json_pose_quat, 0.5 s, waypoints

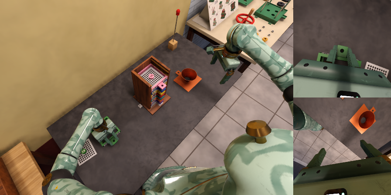R 535 -232 299, -1 1 -100, 100 1 -1, 110. L 351 328 43, -40 -30 -87, -59 81 0, 31. Base. Camera 136 169 895, 47 -6 -88, -16 -99 -1
{"right": {"position": [0.535, -0.232, 0.299], "rotation": [0.005, -0.703, -0.711, 0.000], "gripper": 0.110}, "left": {"position": [0.351, 0.328, 0.043], "rotation": [0.247, 0.300, -0.918, 0.081], "gripper": 0.031}, "base": [0.000, 0.000, 0.000]}

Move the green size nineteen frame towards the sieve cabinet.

{"right": {"rotation": [0.004, -0.703, -0.711, 0.000]}, "left": {"position": [0.351, 0.329, 0.020], "rotation": [0.242, 0.302, -0.918, 0.090], "gripper": 0.050}}
